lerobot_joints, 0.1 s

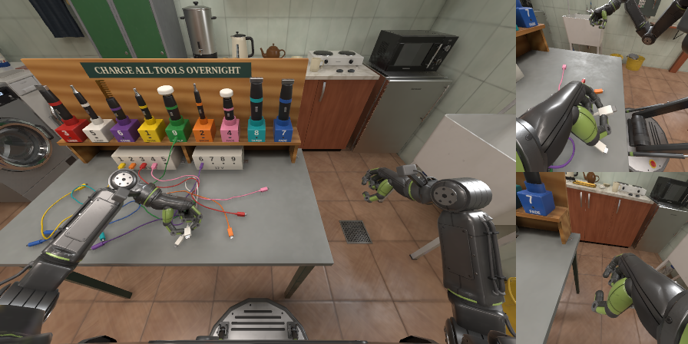R joints 5 37 20 121 50 -84 32, 448 -338 114, 17 42 -89, 96 -28 5, 17, tips 17 25 107, 17 69 107, 6 44 74, -10 40 66, -21 39 60. L joints 20 48 -18 101 106 -93 -22, 329 205 63, -58 -30 -75, -43 90 -3, 6, tips 18 -32 107, 18 -60 109, 6 -45 63, -10 -42 56, -22 -42 51. Torso joints 386. Base. Head 0 46. Camera 102 0 556, 70 0 -72, 0 -100 0
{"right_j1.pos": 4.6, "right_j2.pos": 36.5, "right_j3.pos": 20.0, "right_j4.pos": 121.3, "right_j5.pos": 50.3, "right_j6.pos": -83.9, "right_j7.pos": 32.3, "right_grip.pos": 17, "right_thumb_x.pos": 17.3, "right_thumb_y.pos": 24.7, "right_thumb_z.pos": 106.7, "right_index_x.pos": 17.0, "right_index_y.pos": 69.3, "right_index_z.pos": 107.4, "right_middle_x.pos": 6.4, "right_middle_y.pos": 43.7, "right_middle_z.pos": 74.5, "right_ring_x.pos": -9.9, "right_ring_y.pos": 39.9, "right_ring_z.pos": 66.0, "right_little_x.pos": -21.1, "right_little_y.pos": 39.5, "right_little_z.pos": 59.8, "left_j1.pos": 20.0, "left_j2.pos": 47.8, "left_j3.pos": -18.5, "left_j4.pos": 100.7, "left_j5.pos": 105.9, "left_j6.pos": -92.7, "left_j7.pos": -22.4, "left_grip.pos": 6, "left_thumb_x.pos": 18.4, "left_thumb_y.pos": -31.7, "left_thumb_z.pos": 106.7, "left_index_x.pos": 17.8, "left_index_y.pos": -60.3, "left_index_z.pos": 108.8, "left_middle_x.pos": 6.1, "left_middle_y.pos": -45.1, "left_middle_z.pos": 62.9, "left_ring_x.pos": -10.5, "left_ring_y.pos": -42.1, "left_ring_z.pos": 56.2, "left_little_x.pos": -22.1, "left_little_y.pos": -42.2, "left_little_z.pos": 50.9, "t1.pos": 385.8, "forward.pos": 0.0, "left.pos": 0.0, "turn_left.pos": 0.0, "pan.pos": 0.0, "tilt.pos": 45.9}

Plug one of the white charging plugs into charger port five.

{"right_j1.pos": 4.6, "right_j2.pos": 36.5, "right_j3.pos": 19.9, "right_j4.pos": 121.4, "right_j5.pos": 50.3, "right_j6.pos": -83.9, "right_j7.pos": 32.3, "right_grip.pos": 18, "right_thumb_x.pos": 17.4, "right_thumb_y.pos": 24.8, "right_thumb_z.pos": 106.7, "right_index_x.pos": 16.9, "right_index_y.pos": 69.3, "right_index_z.pos": 107.4, "right_middle_x.pos": 6.4, "right_middle_y.pos": 43.8, "right_middle_z.pos": 73.9, "right_ring_x.pos": -9.9, "right_ring_y.pos": 39.9, "right_ring_z.pos": 65.5, "right_little_x.pos": -21.6, "right_little_y.pos": 39.5, "right_little_z.pos": 59.0, "left_j1.pos": 19.3, "left_j2.pos": 48.6, "left_j3.pos": -16.7, "left_j4.pos": 99.7, "left_j5.pos": 107.5, "left_j6.pos": -91.8, "left_j7.pos": -20.7, "left_grip.pos": 0, "left_thumb_x.pos": 18.1, "left_thumb_y.pos": -41.3, "left_thumb_z.pos": 101.1, "left_index_x.pos": 20.0, "left_index_y.pos": -48.5, "left_index_z.pos": 101.7, "left_middle_x.pos": 6.2, "left_middle_y.pos": -45.2, "left_middle_z.pos": 62.9, "left_ring_x.pos": -10.7, "left_ring_y.pos": -42.3, "left_ring_z.pos": 55.9, "left_little_x.pos": -21.7, "left_little_y.pos": -42.2, "left_little_z.pos": 51.0, "t1.pos": 385.8, "forward.pos": 0.1, "left.pos": 0.1, "turn_left.pos": 0.0, "pan.pos": -0.1, "tilt.pos": 45.8}
